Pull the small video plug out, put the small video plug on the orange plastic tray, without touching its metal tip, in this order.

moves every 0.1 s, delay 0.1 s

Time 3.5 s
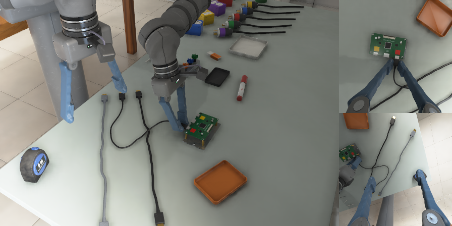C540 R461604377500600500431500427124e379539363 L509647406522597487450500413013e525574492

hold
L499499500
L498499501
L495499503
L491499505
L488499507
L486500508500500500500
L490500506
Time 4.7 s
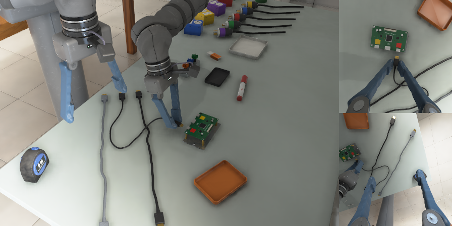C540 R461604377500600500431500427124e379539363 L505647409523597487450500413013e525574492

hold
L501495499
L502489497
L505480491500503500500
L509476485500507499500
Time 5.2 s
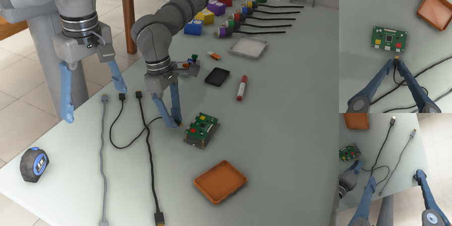C540 R461604377500600500431500427124e379539363 L505646409523597487450500413013e525573492

L514477477500513498500
L518481471500517496500
L521488467500520496500
L521494464500521495500
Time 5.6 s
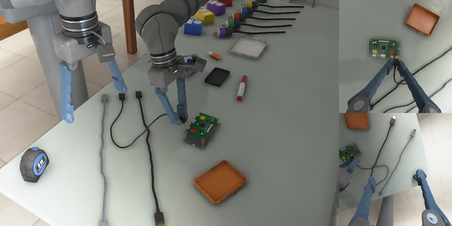C540 R461604377500600500431500427124e379539363 L509638402523596484440501420013e525570489

L522498463499522496500
L522501463499522495500
L523502464499522495500
L522503464499522495500
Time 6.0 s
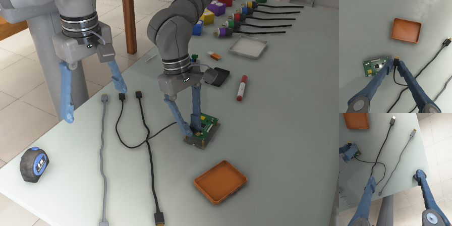C540 R461604377500600500431500427124e379539363 L517637389522595479421505438013e521571484

L522502464499522495500
L522503463499522495500
L522505463499522495500
L522508464499521496500
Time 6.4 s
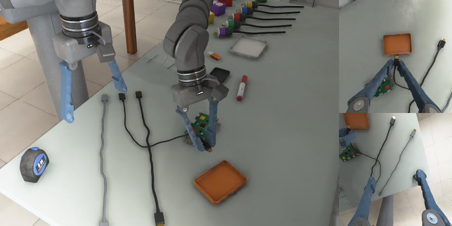C540 R461604377500600500431500427124e379539363 L524637377521594474408509461013e515572477

L520513467499517496500
L517516471499513497500
L513517478
L509515486499503498500
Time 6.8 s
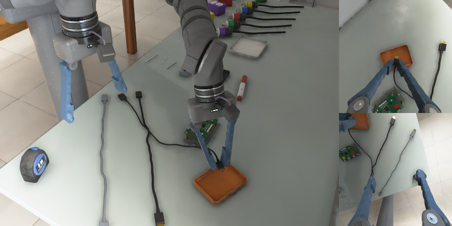C540 R461604377500600500431500427124e379539363 L531641365517594469402512482013e505572467

L505510493
hold
hold
hold
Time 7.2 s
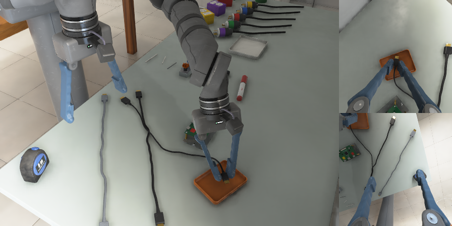C540 R461604377500600500431500427124e379539363 L533645362518593468402514485013e497571461

hold
L499502501
L497504503
L496508504
L496511505
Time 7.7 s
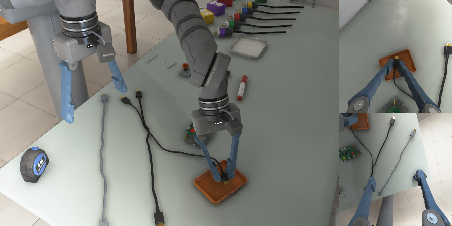C540 R461604377500600500431500427124e379539363 L533646362518593468402514485013e498572462

L497511503
L498509502
hold
hold
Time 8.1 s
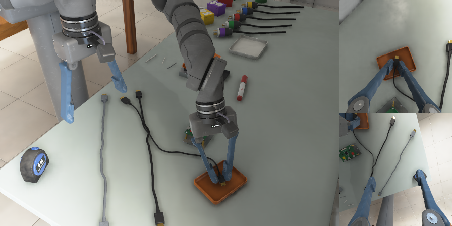C540 R461604377500600500431500427124e379539363 L532649363518593468402514485013e499574463

hold
hold
L500500500500500500510
L500500500500500500507
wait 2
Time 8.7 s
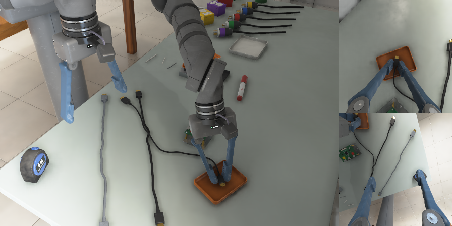C540 R461604377500600500431500427124e379539363 L532650363518593468402514485013e499575464

hold
hold
L500498500
L500493501
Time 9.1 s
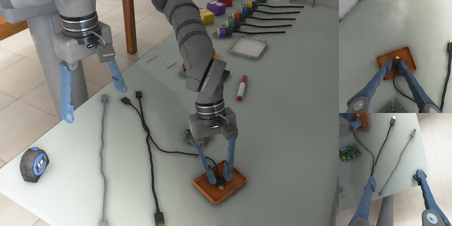C540 R461604377500600500431500427124e379539363 L532650363518593468402514485020e499575464

L499483503500500500506
L498472505
L496461506500500500528
L496451507e524480514
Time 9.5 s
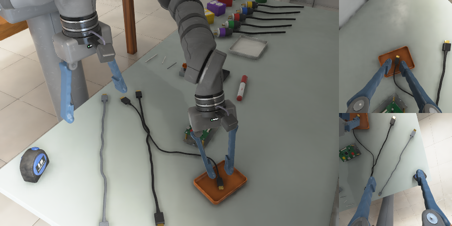C540 R461604377500600500431500427124e379539363 L531643364519593468402514484034e503574466

L495449508500500500519e522477513
L495451508
L496461507501500501507
L497471505
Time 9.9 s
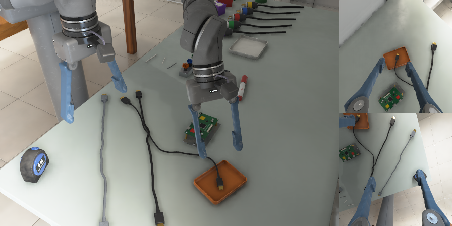C540 R461604377500600500431500427124e379539363 L530626367519593467402515484069e511567471

L499483503
hold
L500497501
hold
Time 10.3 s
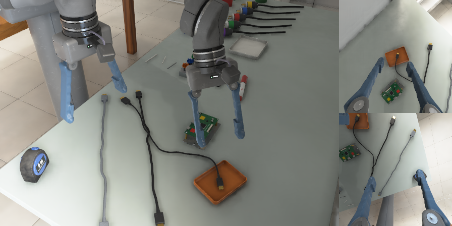C540 R461604377500600500431500427124e379539363 L529621368518593468402514484070e513563472

hold
hold
hold
hold
